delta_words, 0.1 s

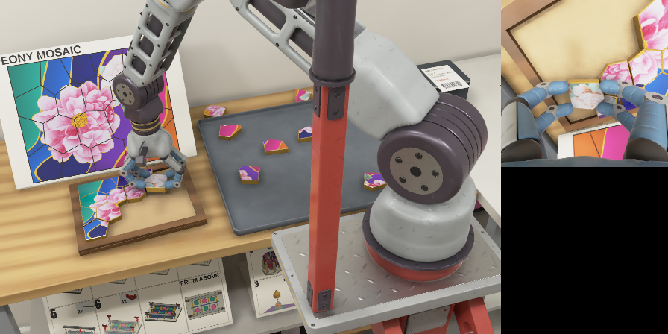R -239 872 1031, 2 100 -1, -100 2 6, 41, tips 18 -29 131, 18 28 130, -18 27 131, -18 -25 130. Base. Camera 903, -2 63 78, 100 4 0

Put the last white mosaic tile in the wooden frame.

R left 2 down 5 away 1 close 15t500504498i500494498m500494498r500505498
